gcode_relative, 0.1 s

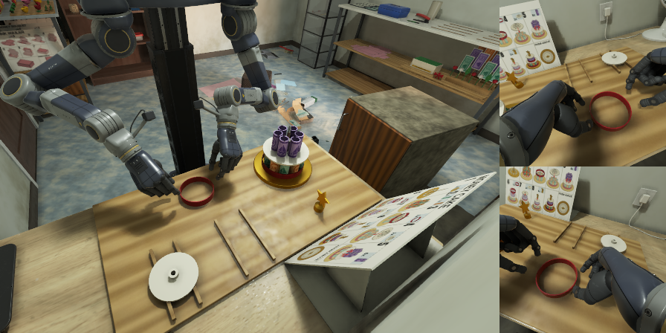R 442 -205 72, 4 47 -88, 100 0 4, 20, tips 15 23 124, 15 71 125, 6 44 74, -10 40 66, -21 39 60. L 443 -74 71, 4 -46 -88, -100 0 -4, 20, tips 15 -22 125, 15 -71 125, 7 -43 74, -10 -40 66, -21 -39 59. Base. Camera 946 -282 607, -60 40 -69, 52 85 5

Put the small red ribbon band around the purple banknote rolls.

T1 G91 G1 X0.9 Y-0.7 Z-2.7
T2 G91 G1 X1.8 Y0.3 Z-2.6 A0.0 B0.0 C0.0 S20.2
